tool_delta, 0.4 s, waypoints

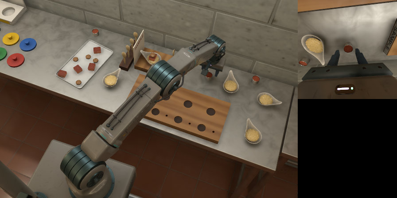R 266 1223 916, 8 99 15, -92 1 38, 51. Base. Camera 1279, -1 85 53, 100 1 0

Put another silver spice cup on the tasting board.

R502503533
